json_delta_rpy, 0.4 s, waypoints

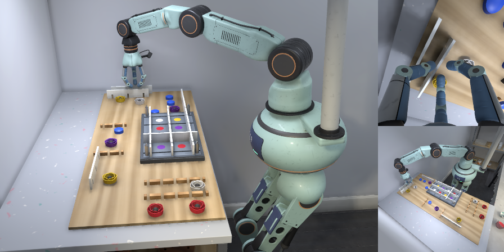R 517 -450 76, -5 1 -100, 0 100 1, 24, tips 0 -20 146, 18 10 146, -18 10 146. Base. Camera 448 1194 685, -9 -89 -45, -99 11 0

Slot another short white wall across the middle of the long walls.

{"arm": {"position": {"x": 0.7, "y": -0.3, "z": -3.7}, "rotation": {"roll": -0.4, "pitch": 0.1, "yaw": 0.0}, "thumb": {"thumb_x": 0.0, "thumb_y": 0.0, "thumb_z": 0.5}, "index": {"index_x": 0.1, "index_y": 0.1, "index_z": 0.0}, "middle": {"middle_x": 0.3, "middle_y": -0.2, "middle_z": -0.1}}, "base": {"forward": -0.1, "left": -0.1, "turn_left": 0.0}}
